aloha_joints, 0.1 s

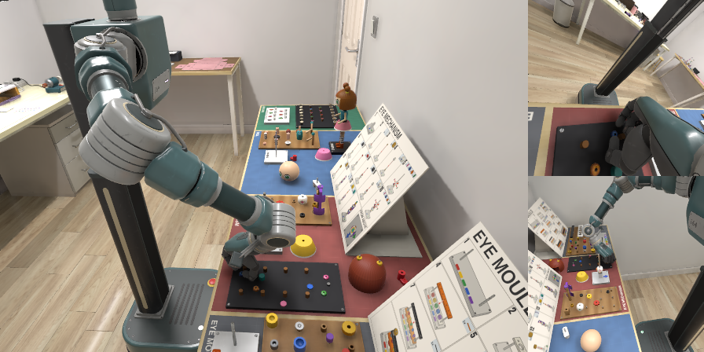R joints 79 61 -124 86 -58 69 44, 353 -323 2, 0 0 -100, -81 59 0, 9, tips 17 30 106, 17 64 108, 7 44 74, -10 40 66, -22 39 59. Torso joints 755. Base. Camera 473 -872 615, -8 85 -52, 100 8 -4
[1.377, 1.070, -2.165, 1.493, -1.015, 1.206, 0.761, 0.09, 0.017, 0.030, 0.106, 0.017, 0.064, 0.108, 0.007, 0.044, 0.074, -0.010, 0.040, 0.066, -0.022, 0.039, 0.059, 0.755, 0.000, 0.000, 0.000]

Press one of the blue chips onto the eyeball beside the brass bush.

[1.364, 1.064, -2.164, 1.483, -1.013, 1.197, 0.753, 0.09, 0.017, 0.030, 0.106, 0.017, 0.063, 0.108, 0.007, 0.043, 0.073, -0.010, 0.040, 0.066, -0.021, 0.039, 0.059, 0.755, 0.000, 0.000, 0.000]
